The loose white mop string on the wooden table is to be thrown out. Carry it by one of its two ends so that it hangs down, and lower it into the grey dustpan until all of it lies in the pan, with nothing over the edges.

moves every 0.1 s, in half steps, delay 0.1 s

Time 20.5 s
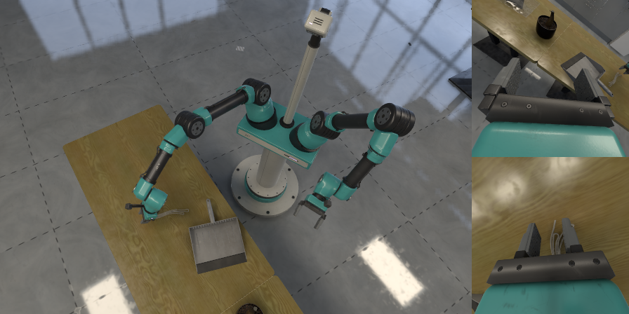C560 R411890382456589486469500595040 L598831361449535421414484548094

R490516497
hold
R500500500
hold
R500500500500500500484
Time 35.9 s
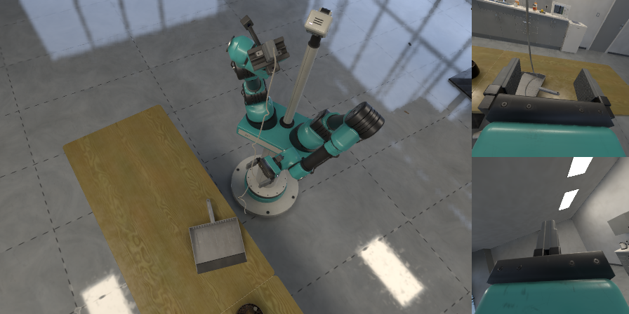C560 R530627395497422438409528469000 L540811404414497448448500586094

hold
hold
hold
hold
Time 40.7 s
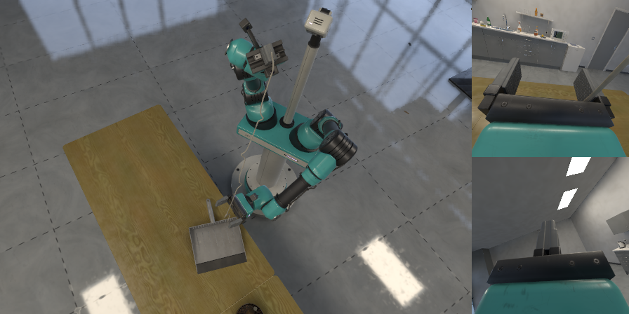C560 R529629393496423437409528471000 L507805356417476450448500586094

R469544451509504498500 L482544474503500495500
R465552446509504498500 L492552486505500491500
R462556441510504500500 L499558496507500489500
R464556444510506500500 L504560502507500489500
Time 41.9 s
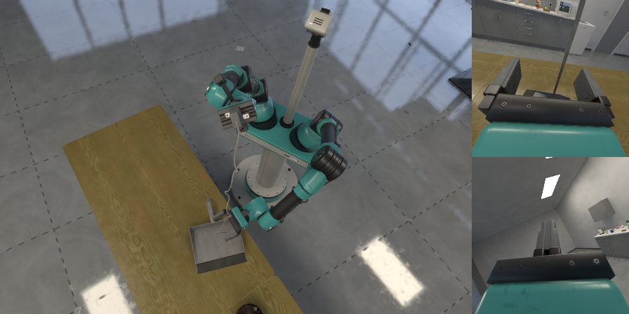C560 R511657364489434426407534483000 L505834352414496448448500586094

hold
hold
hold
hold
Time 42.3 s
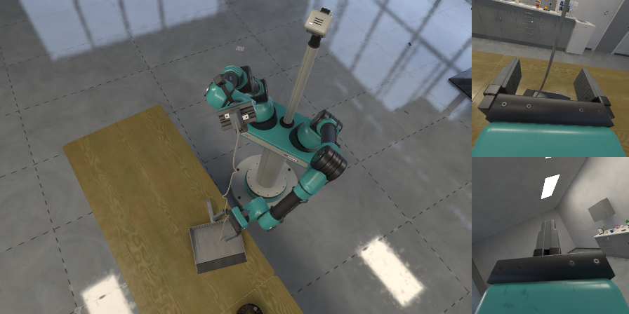C560 R511657364489434426407534484000 L505835352414496448448500586094

hold
hold
hold
hold
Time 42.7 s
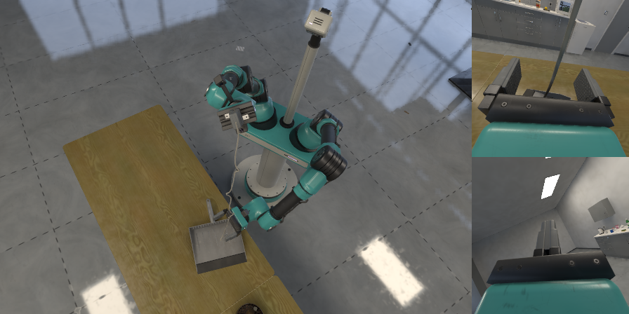C560 R511657364489434426407534483000 L505835352414496448448500586094

hold
hold
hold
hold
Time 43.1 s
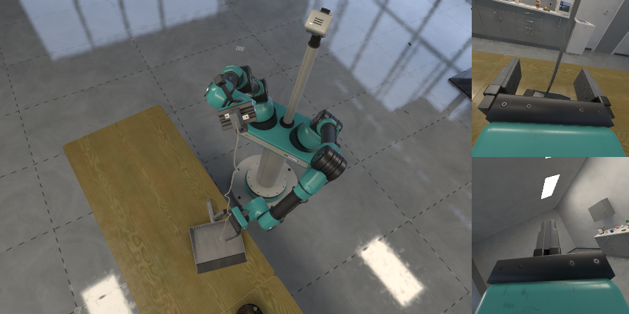C560 R511657364489434426407534483000 L505835352414496448448500586094

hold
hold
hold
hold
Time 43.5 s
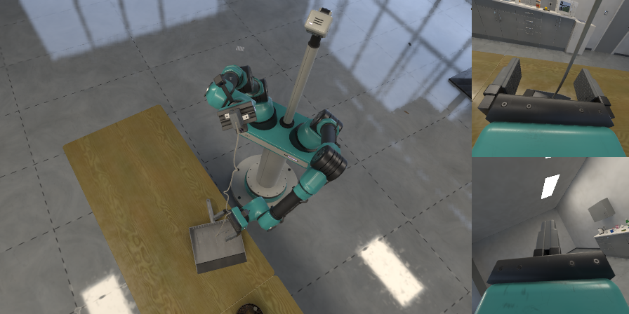C560 R511657364489434426407534483000 L505835352414496448448500586094

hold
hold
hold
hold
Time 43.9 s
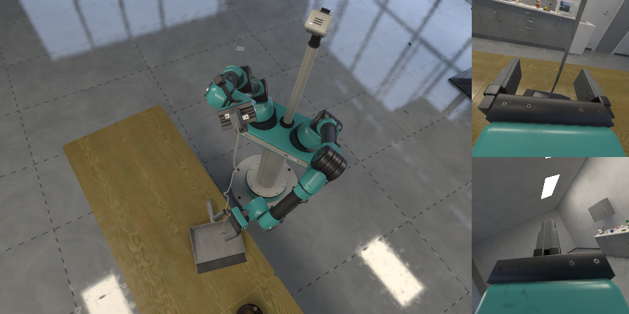C560 R511657364489434426407534483000 L505835352414496448448500586094

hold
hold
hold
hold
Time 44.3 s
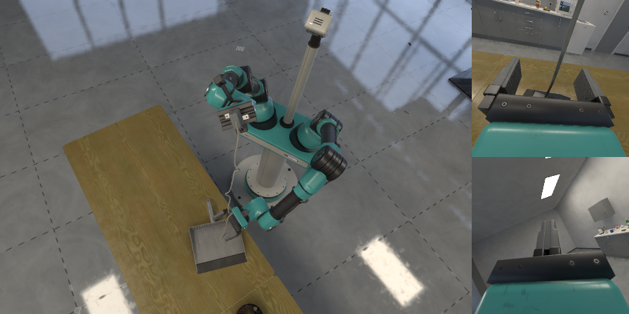C560 R511657364489434426407534483000 L505835352414496448448500586094

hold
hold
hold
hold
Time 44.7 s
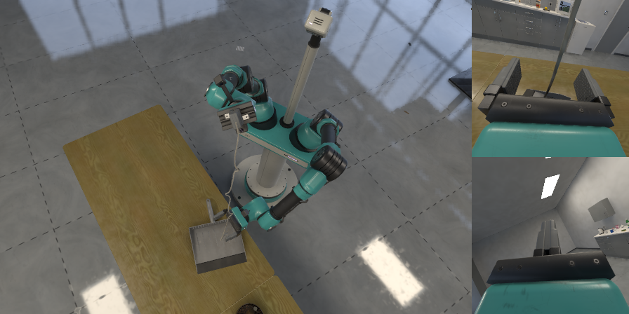C560 R511657364489434426407534483000 L505835352414496448448500586094

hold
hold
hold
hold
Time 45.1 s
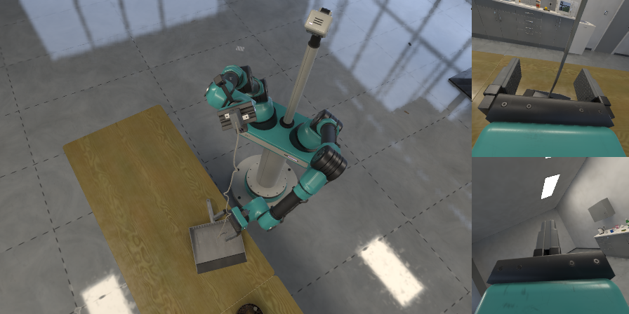C560 R511657364489434426407534483000 L505835352414496448448500586094

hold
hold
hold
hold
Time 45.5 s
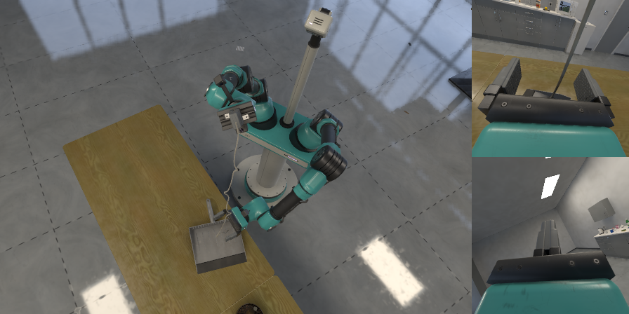C560 R511657364489434426407534483000 L505835352414496448448500586094

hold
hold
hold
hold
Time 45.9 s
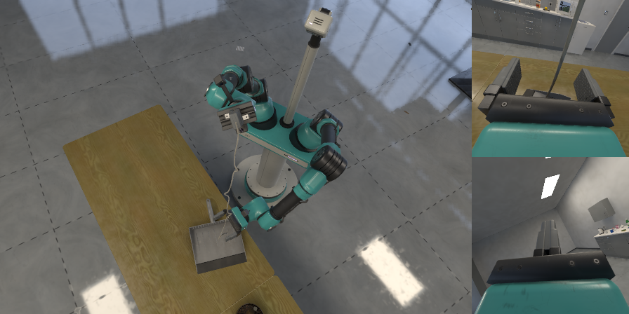C560 R511657364489434426407534483000 L505835352414496448448500586094

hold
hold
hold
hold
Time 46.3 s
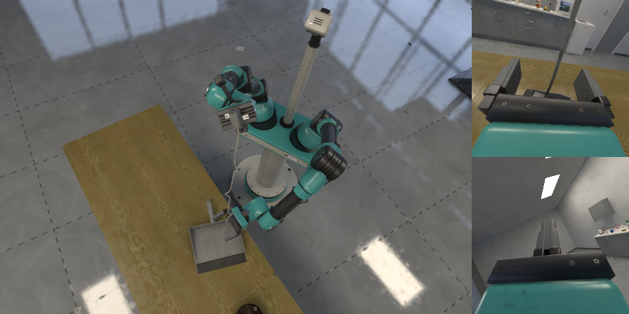C560 R511657364489434426407534483000 L505835352414496448448500586094

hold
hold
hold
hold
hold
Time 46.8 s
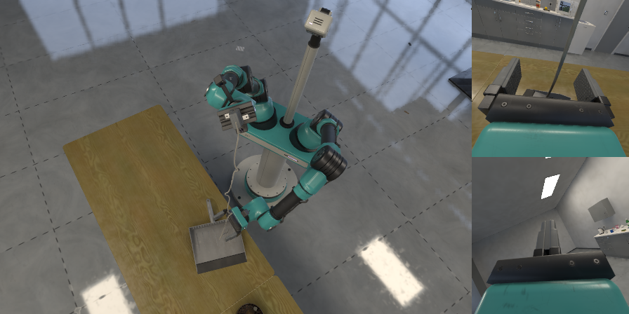C560 R511657364489434426407534483000 L505835352414496448448500586094

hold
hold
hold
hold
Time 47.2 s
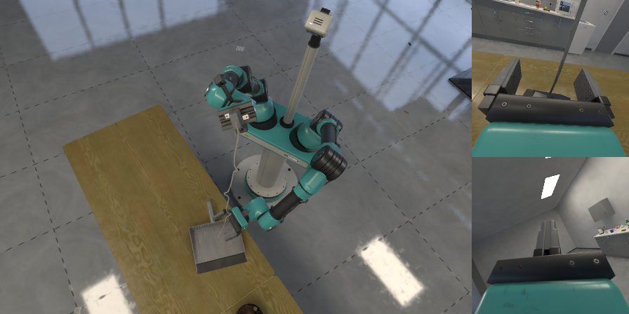C560 R511657364489434426407534483000 L505835352414496448448500586094

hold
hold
L512500506503500498500
R499500498 L527500515505500496500
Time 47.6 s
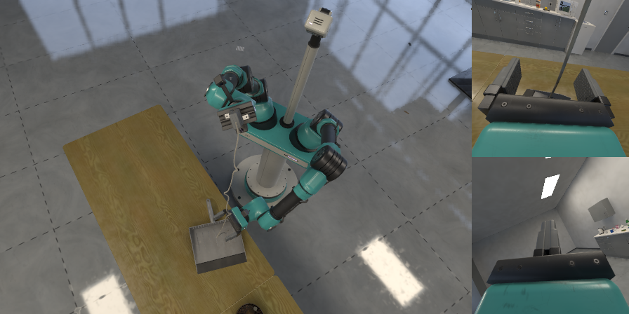C560 R511657364489434426407534483000 L505835352414496448448500586094

R496504498502502499500 L551500529508498494500
R488508494 L568502541512498493500
R479512493503502500500 L579498545514498492500
R473522488504504499500 L584500543514498489500
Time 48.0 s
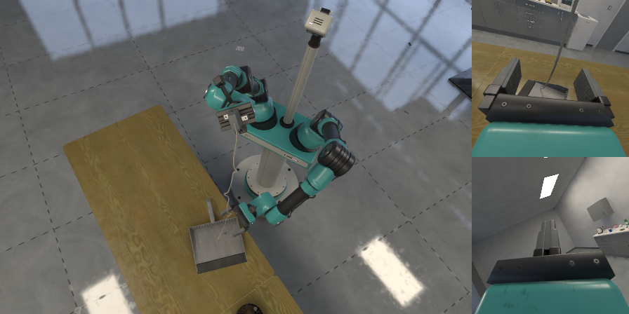C560 R510658364488435425407534485000 L515835358415503448447497585094

R467524487504504499500 L596498535513494490500
R463528486504504499500 L597496520511492491500
R465528487504504499500 L598492499508488494500
R466530489506504498500 L596490480506486495500
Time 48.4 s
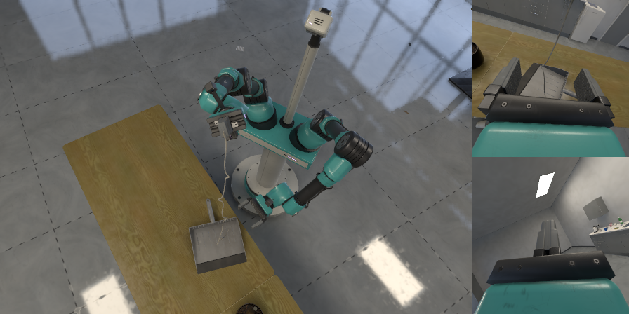C560 R503663361486437423407535488000 L535834366418514445444493582094

R467532490509504498500 L594488467503484498500
R467534493509504498500 L593486460500482497500
R472538494510502497500 L592488459499482496500
R474542495513500497500 L594486457499482496500
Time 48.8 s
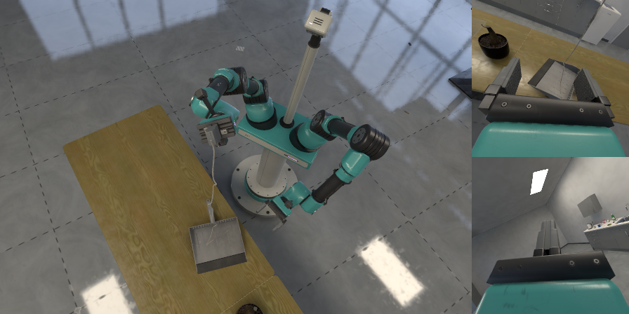C560 R496670359483442421407537493000 L556832360425518436434492575094

R482540499512500499500 L588488459500482497500
R489546499513500497500 L580490463499484498500
R493548501516498498500 L559492472499488498500
R497548502517498499500 L538494483499492498500
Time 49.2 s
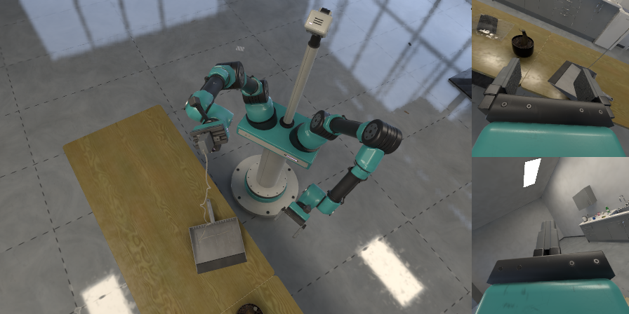C560 R491680358482450415408539496000 L576829351435519427425494566094

R500552500518500501500 L518496491
R506556501520502500500 L506498498500498500500
R507564502523502500500
R511572504524502502500
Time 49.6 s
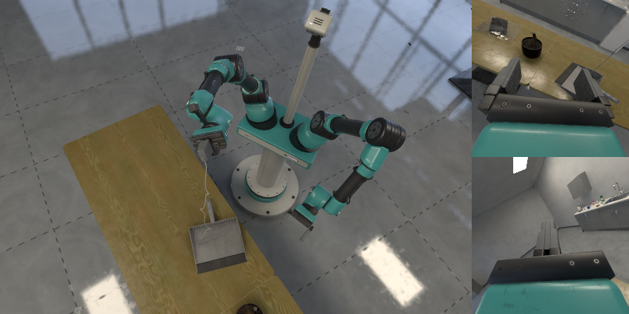C560 R491691358482462409408539502000 L581828349437519424422495563094

R514582502527500502500
R515590503528500503500
R516598505529500505500
R516604505532500505500
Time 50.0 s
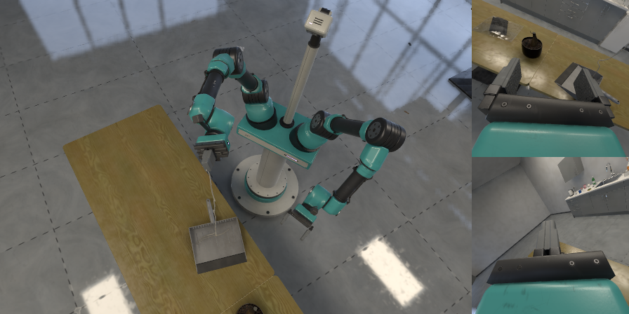C560 R494708358482480404407536509000 L581828349438519424422495563094

R517608502534500504500
R517606502532498505500
R514608502532498505500
R511608501532498505500
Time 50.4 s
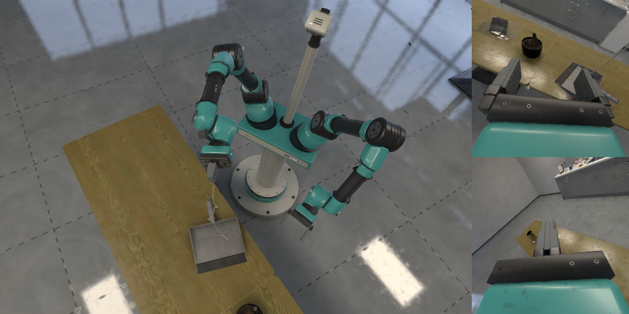C560 R497731359483502402406529517000 L581828349438519424422495563094

R510606500529498505500
R508608497529498505500
R506608498529496505500
R506606498529496505500
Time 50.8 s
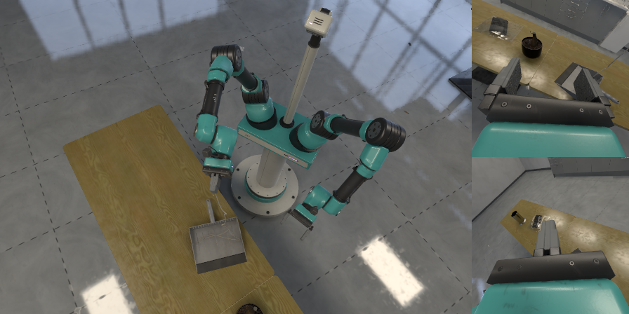C560 R499755359483523404404520522000 L581828349438519424422495563094

R503606498529496505500
R503606498526496505500
R503606498526496505500
R506606498528494503500
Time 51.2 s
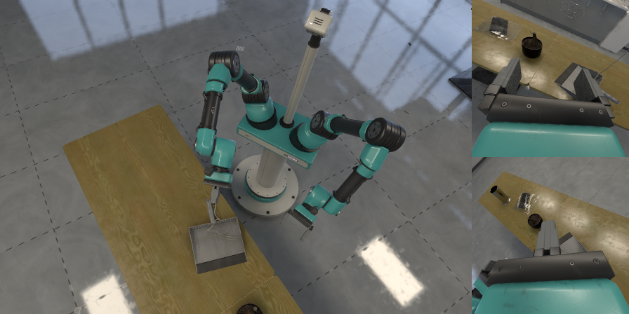C560 R500781358485545412403511522000 L581828349438519424422495563094

R503604498528494503500
R503604498525494503500
R504608499525494503500
R504604499525492503500
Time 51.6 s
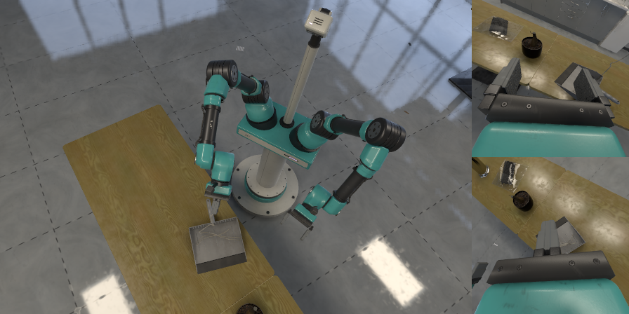C560 R501801358487559421402504519000 L581828349438519424422495563094

R503604498525492503500
R502606499524492502500
R500602497524492502500
R496604495524492502500
